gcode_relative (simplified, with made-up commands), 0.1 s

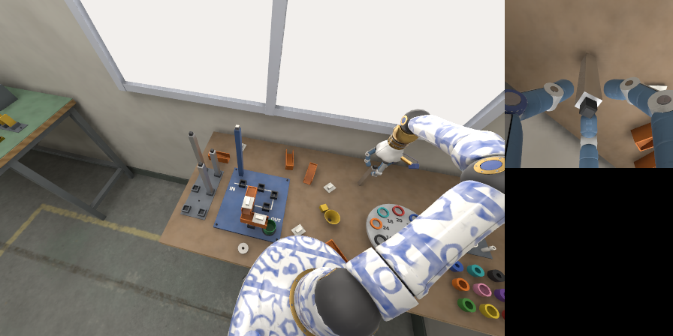R 584 -207 135, 0 0 -100, -34 94 0, 34, tips 0 -25 147, 22 13 146, -22 12 147. Base. Camera 10 168 814, 55 13 -82, 24 -97 0

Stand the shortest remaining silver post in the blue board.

G91 G1 X0.0 Y0.2 Z-2.1 A0.0 B0.0 C0.0 S34.2
